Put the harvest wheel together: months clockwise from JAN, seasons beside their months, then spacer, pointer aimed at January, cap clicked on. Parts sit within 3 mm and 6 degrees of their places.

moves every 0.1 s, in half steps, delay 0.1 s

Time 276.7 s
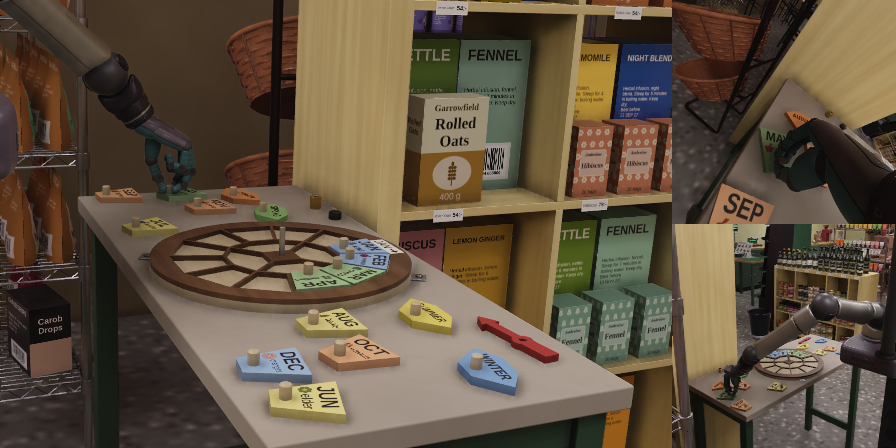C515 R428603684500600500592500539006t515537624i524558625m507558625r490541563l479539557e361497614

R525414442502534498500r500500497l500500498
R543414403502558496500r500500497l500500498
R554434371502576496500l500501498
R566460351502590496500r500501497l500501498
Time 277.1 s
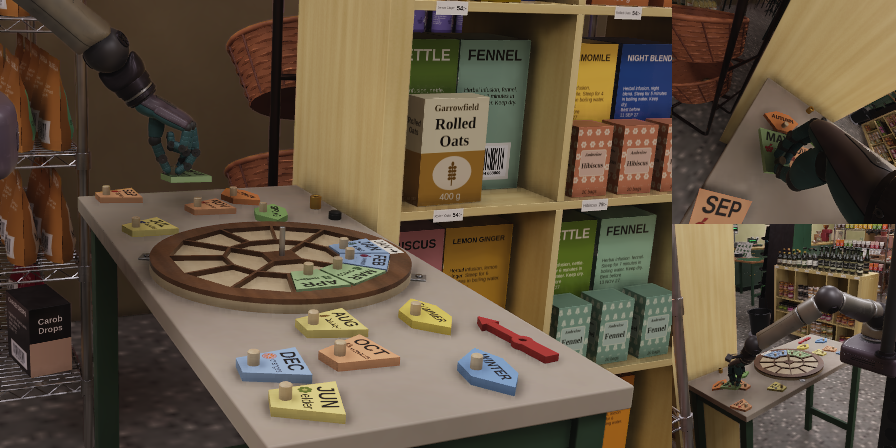C515 R433590674501600501598499519005t515537624i524558625m506557625r490540559l479539554e356488610

R570480341502594494500
R572492337502598494500
R572498335500598492500i498494498r499501499l500501499
R574498335498600494500
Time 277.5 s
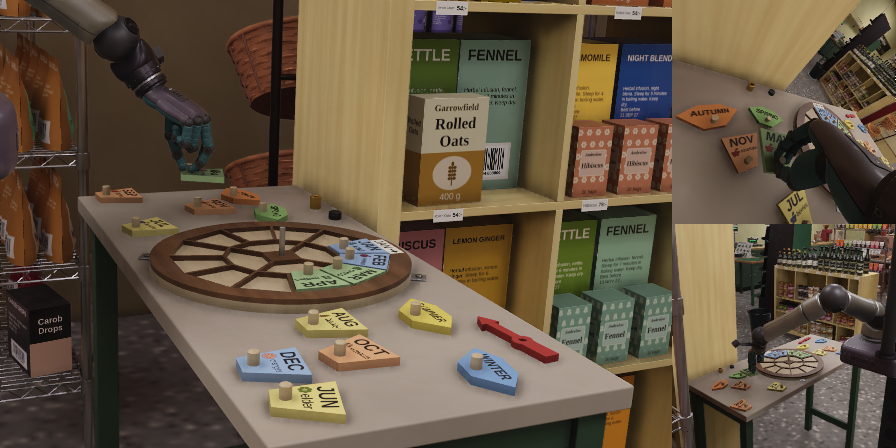C515 R444587649504600501594496467005t515537624i524558625m506557625r490541557l479540552e355489610

R574500335498598494500
R574498337498598494500r500501499l500501499e564530529
R572500337496598494500
R572498339496598494500
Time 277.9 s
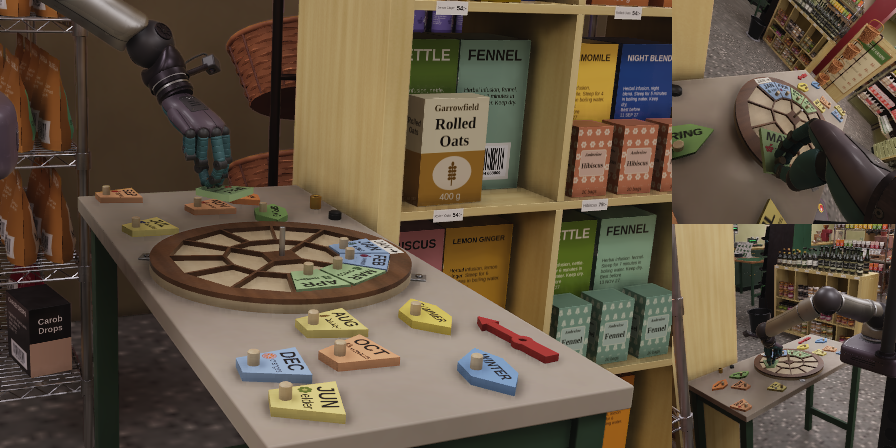C515 R455587625507600498568494427005t515537624i523558625m506557625r490542556l478542551e361492613

R572500337494598496500
R574498337494598496500
R574500337494598498500
R574500339494596498500
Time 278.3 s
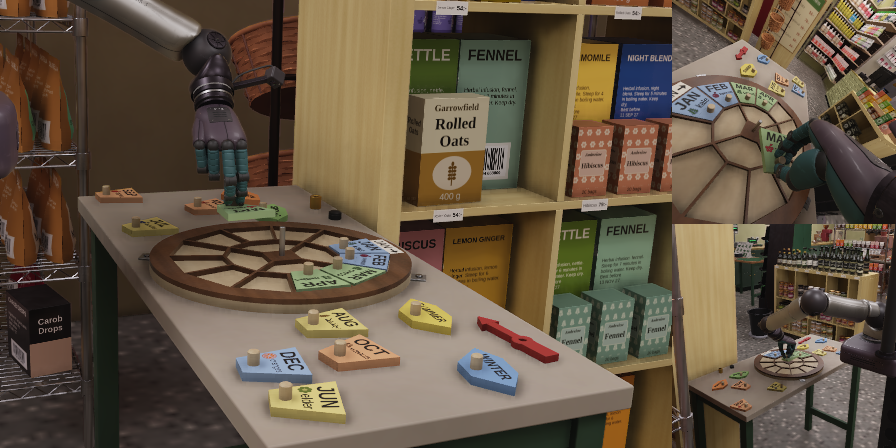C515 R469587595506599490511490401005t515537624i523558625m506557625r490543556l478542551e385497617

R570504347494592498500e666536484
R562512359494582500500e656544474
R547522389496566500500
R529532428498542500500
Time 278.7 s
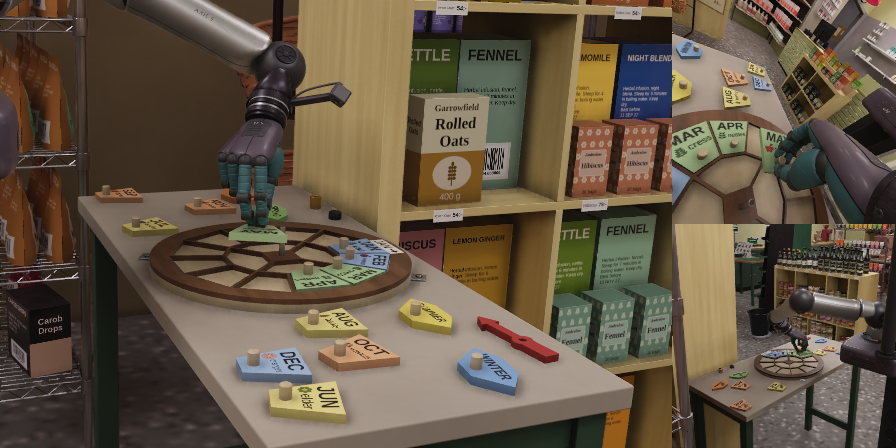C515 R479588574501599486466487407005t515537624i523558625m506557625r490543556l478542551e405502615

R516536462500522500500
R506538482
R502530492
R500520496
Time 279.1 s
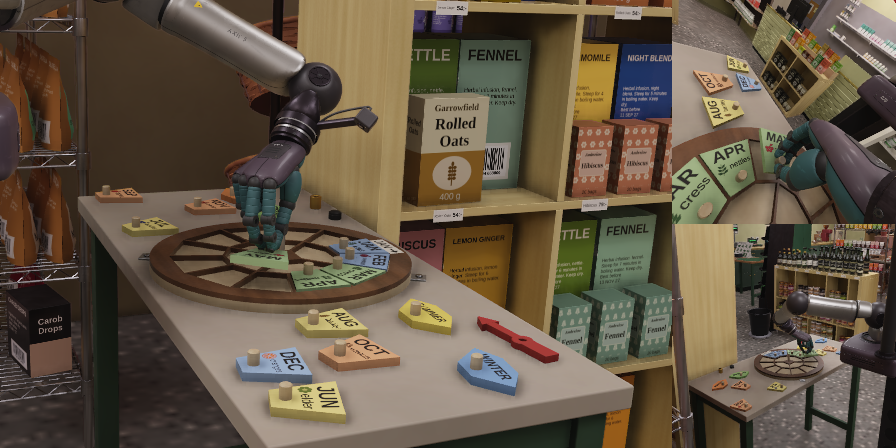C515 R482593565498599485449486415005t515537624i523558625m506557625r490543556l478542551e417507612

R500510498500500498500
hold
hold
hold
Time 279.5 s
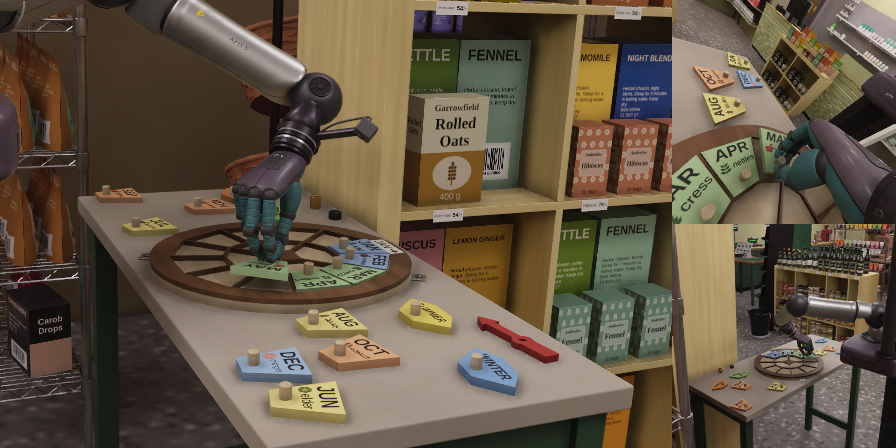C515 R483596564499599485449486415005t515537624i523558625m506557625r490543556l478542551e418509612

R498502500500492498500t500509497i499493497m500497498
R498504500500486496500
R498508502500484496500
R498510500500486496500
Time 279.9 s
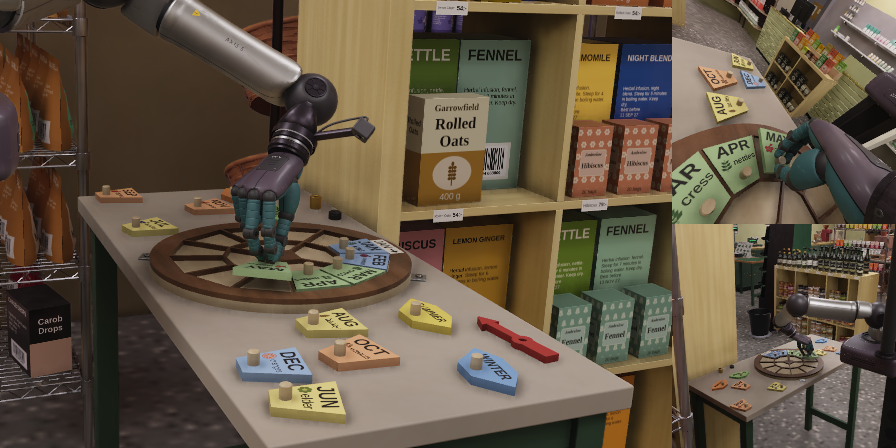C515 R483597565501599485454487412005t514537624i524557625m506557624r490543556l478542551e416509613

R500512500500490498500
R500512500
R500512500
R500510502
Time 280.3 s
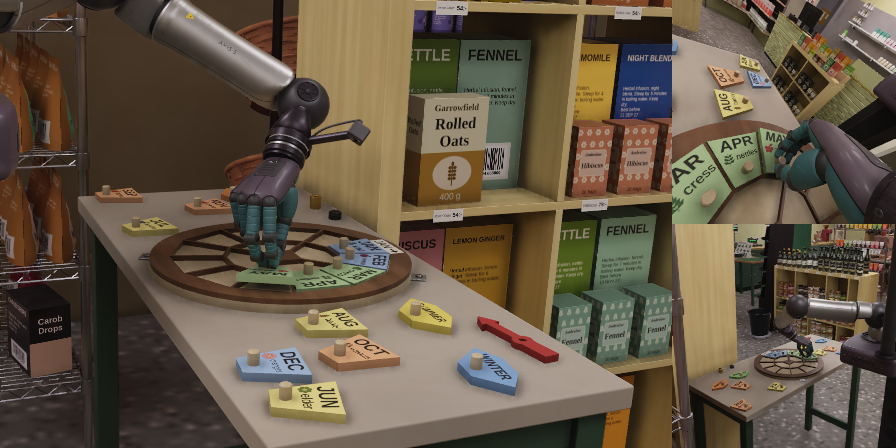C515 R483599565503599485457487410005t514537624i524557625m506557624r490543556l478542551e414510614

R498508498508500498500
R498506494518500498500
R498504492520500498500
R500502492516500498500
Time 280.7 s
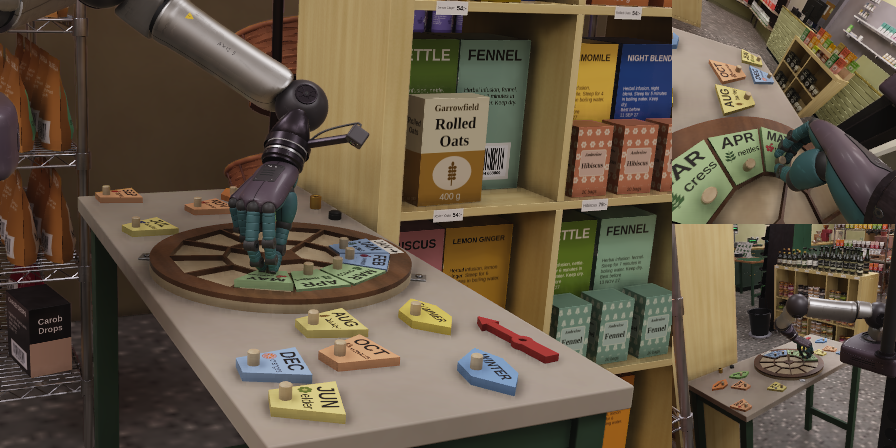C515 R483600565503599490457492410005t514537624i524558625m506557624r490543556l478542551e415509614

hold
hold
hold
hold
R498502498t500504499i499497499m500498500
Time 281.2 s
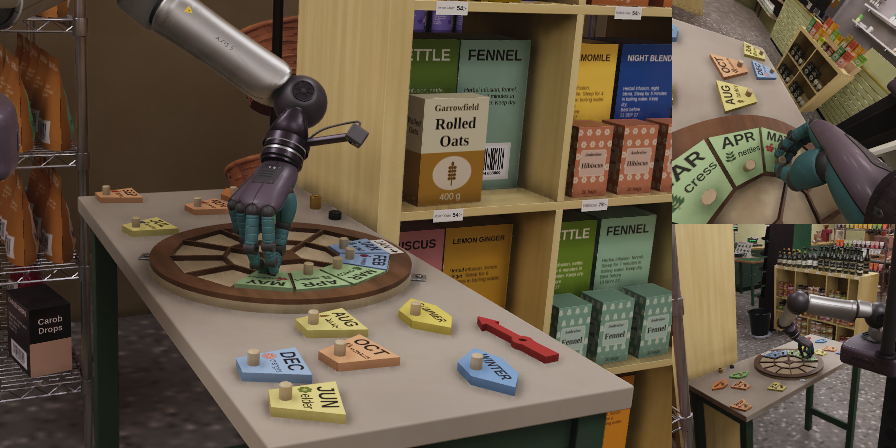C515 R483601565504600495457497410005t514537624i524558625m506557624r490543556l478542551e416506613

Rt501500500i500499500m500499500
Rt500498500i500502500m500502500
R500498498t500495500i500504500m500504500
R500490498t500488500i500511500m500512500r500499502l500499501
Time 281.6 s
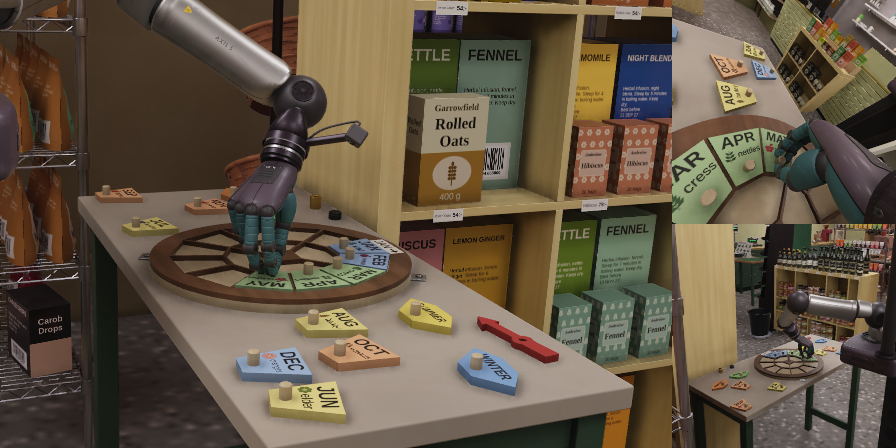C515 R483601565504600495457497410008t514537624i524560625m506558625r490543556l478542551e416506613

R500476494500498502500t500485500i500512500m500513500r500497503l501497503
R500452480500494502500t501489500i500507500m501508500r500498506l501498506
R501434458500486500500t501496500r500499504l501498505e488458496
R507434420502472500500i500499500r500500503l500500502e488452494
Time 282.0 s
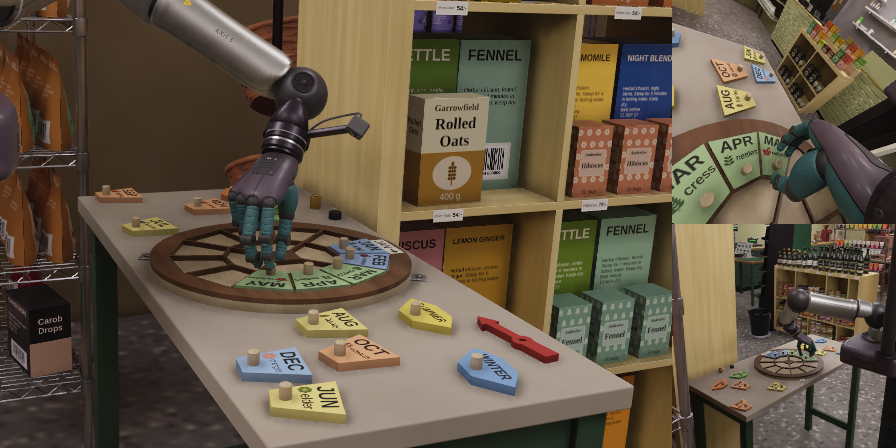C515 R483596563503600495459497409033t515523624i524571625m506570625r490540560l478540555e415503612

R511446386502458502500r500500502l500500502
R514466358502446502500r500500502
R514482344502442502500r500500502l501499502
R514494336500438502500r500500502l501500502
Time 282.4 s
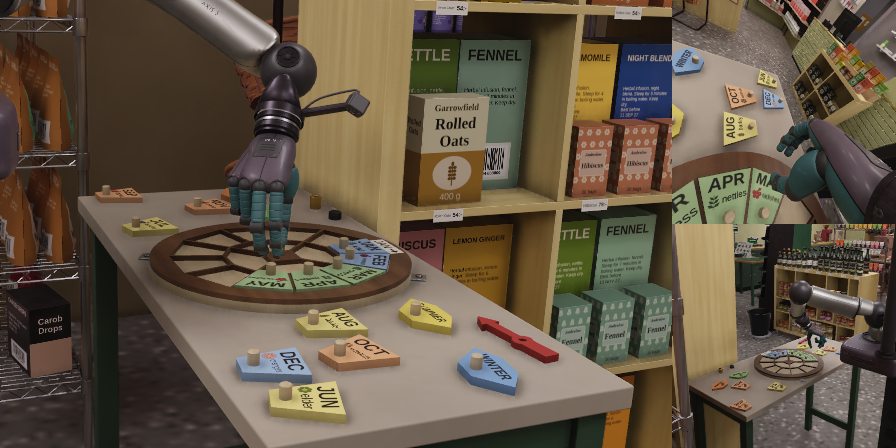C515 R485588542504600498485499401032t515523624i524570625m507570625r490540564l478539558e417493609

R514498334500438502500r500500502
R516500334500438502500r500500502
R516498334500438502500
R514500340498440502500
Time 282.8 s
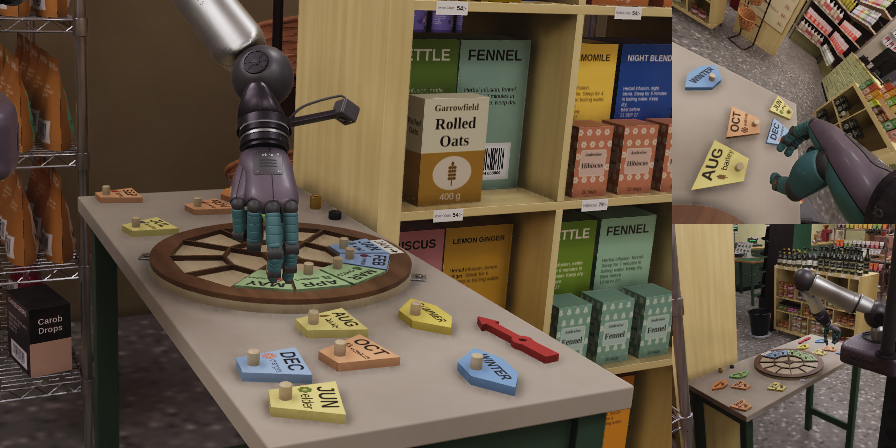C515 R488588516502600500520500402032t515523624i524570625m507570625r490540566l479539559e433481593

R514502348498442500500
R514506356498446500500
R514512360500448500500
R514518370500452500500e545458275
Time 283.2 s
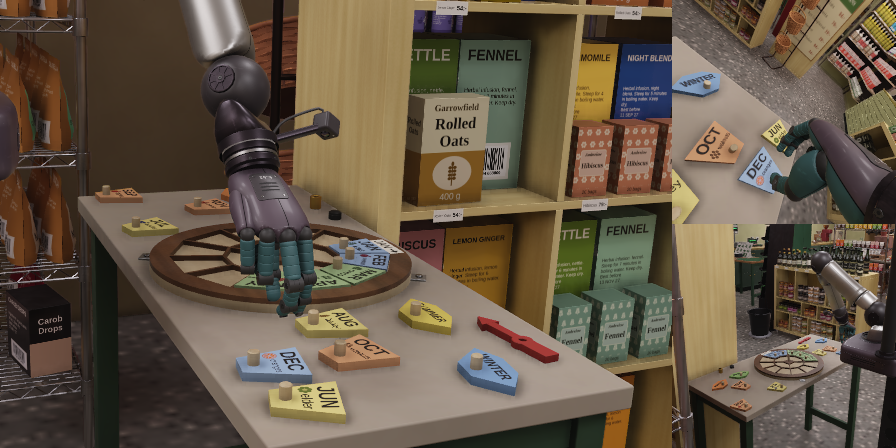C515 R490589492500600500550500413032t515523624i524570625m507570625r490540566l479539559e448467559

R513526386500458498500e530484304
R511534412500466498500
R505536446
R502532474500490500500
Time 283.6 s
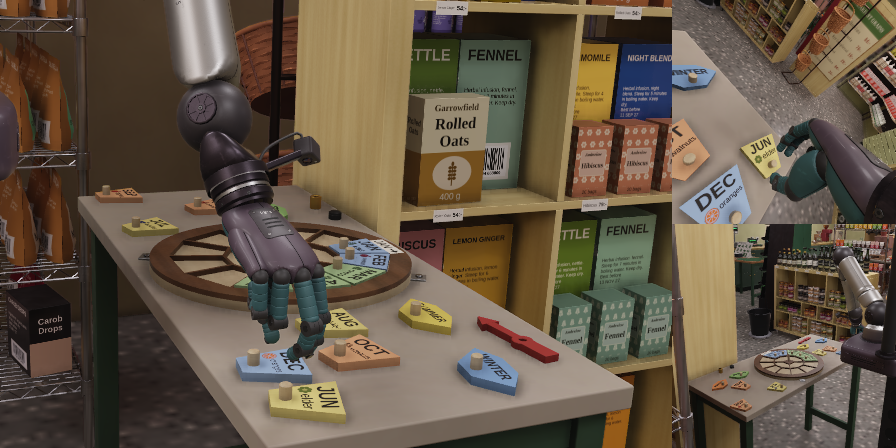C515 R492594477500600500566500425032t515523624i524570625m507570625r490540566l479539559e452465536

R500522492
R498514498
hold
hold
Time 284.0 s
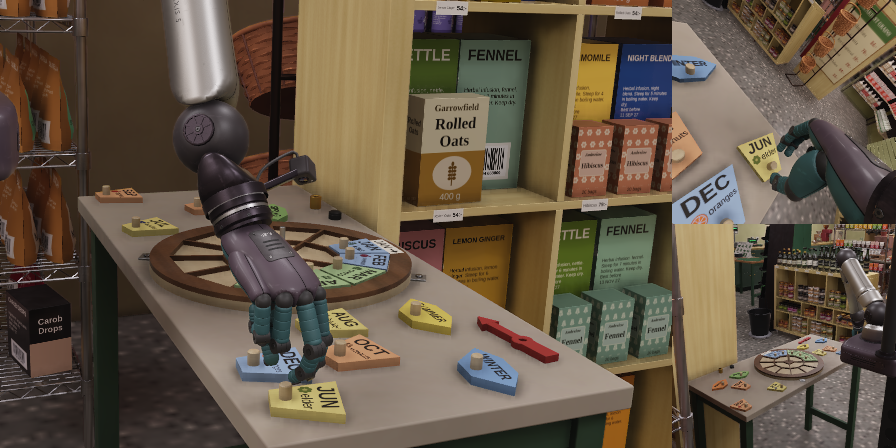C515 R492598475500600500568500426032t515523624i524570625m507570625r490540566l479539559e454468530

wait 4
R496498502
hold
hold
hold
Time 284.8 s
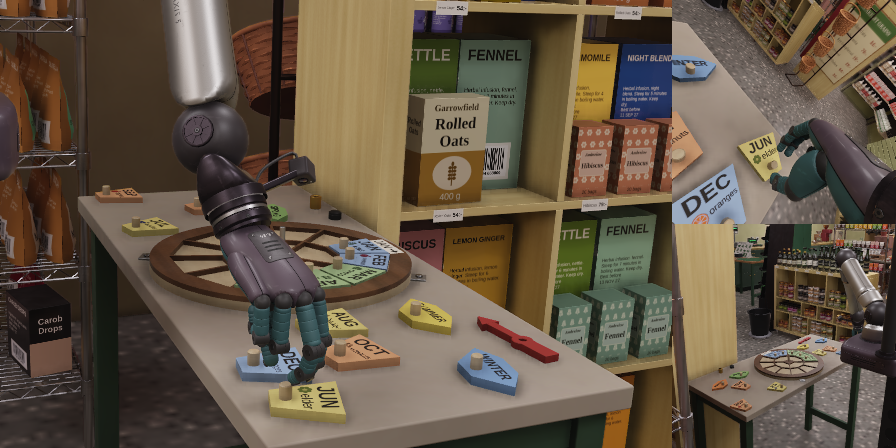C515 R492597475500600500567500426032t515523624i524570625m507570625r490540566l479539559e454468530

R498512500t500502500i500497500m500498500
R498524500t500504500i500495500m500496500
R498532502
R498530502t500503500i500495500m500496500
R498522500t500503500i500495500m500496500
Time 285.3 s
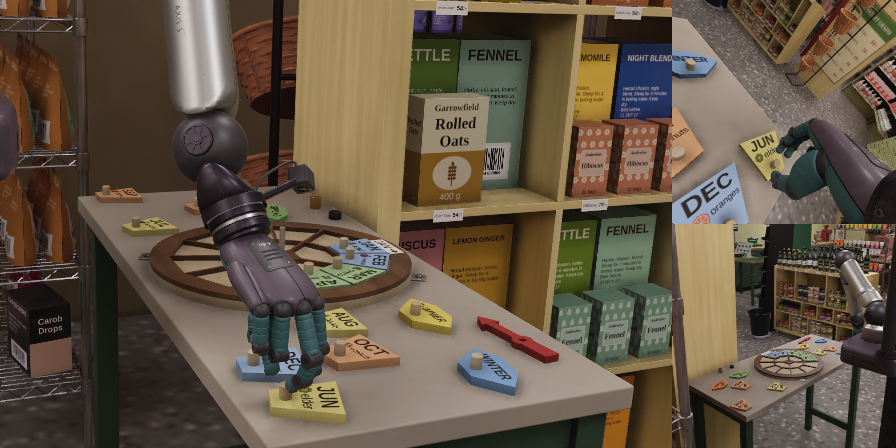C515 R492601475500600500567500426025t515526624i524566625m507567625r490540566l479539559e456470530

R498514500i500495500
Rt500503501i500495500m500496501
Rt500503501i500495500m500496501
Rt500504500i500495500m500496500
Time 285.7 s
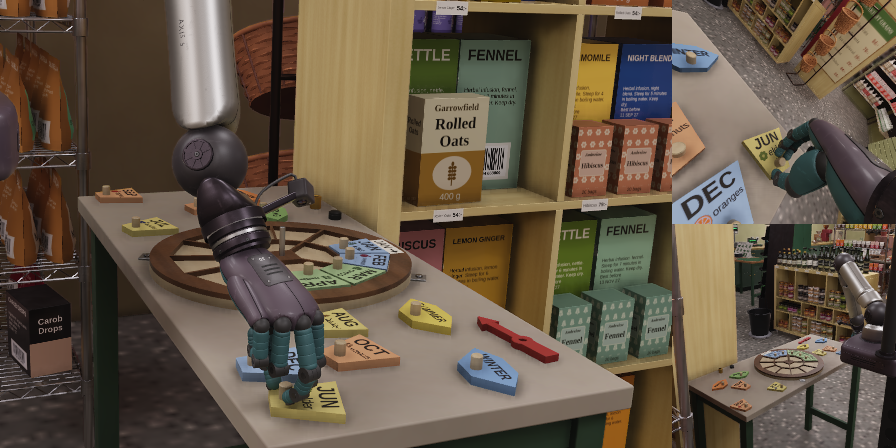C515 R492604475500600500568500426017t515529624i524560625m507563625r490540566l479539559e458473530

Rt500506500i500495500m500494500
Rt500507500i500499500m500494500
Rm500495500
Rt500502499i499497499m500498499
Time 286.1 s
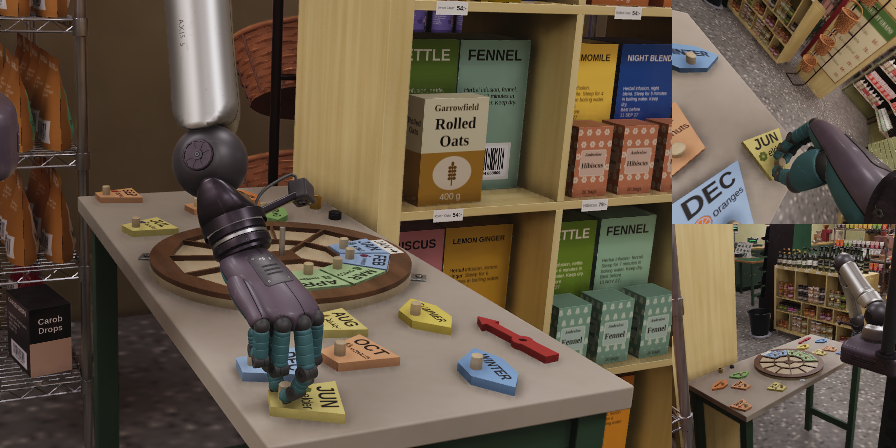C515 R492603475500600500567500426008t515534625i524556626m507557626r490540566l479539559e458473530

Rt500506498i499494499m499497498r500500499
R496496500t500510496i499493498m499495497r500500497l500500497
R496486500t501513496i499493498m499494497
R496462508500504498500t501510497i499495498m500495498r500500497
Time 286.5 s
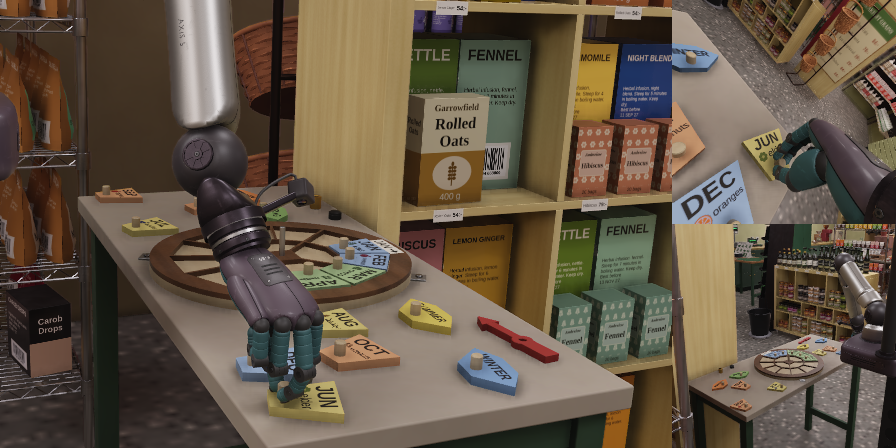C515 R492603475500600500567500426005t515535624i524554626m506556625r490540564l479539558e458473530

R494434522500516498500r500500497l501501498
R489422546500532498500l501501498
R481430570500550498500r500500497l501501498
R477444590500562496500t501510497i498494498r500500497l500500498
